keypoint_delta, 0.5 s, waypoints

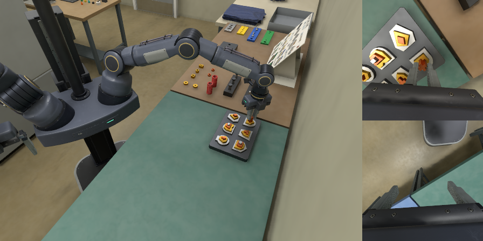R -510 567 380, 0 100 0, 83 0 55, 110. L 317 734 722, 0 100 0, 95 0 31, 18. Base. Camera 807, 0 72 69, 100 1 0

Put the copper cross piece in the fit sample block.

R499500500501500500501500500 L499519500515500504486500495 B500500500
